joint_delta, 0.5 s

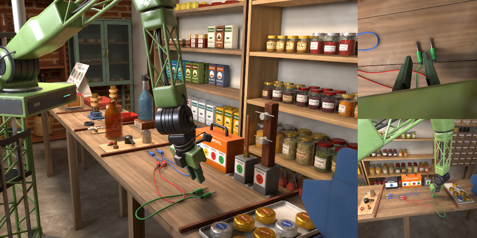R joints 18 59 111 -94 -24 25, 827 -144 46, 25 34 -91, 80 -60 0, 26. Torso joints 816. Base. Camera 1016 -1151 501, -24 94 -24, 97 25 0

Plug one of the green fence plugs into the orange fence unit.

R500521491528501470500
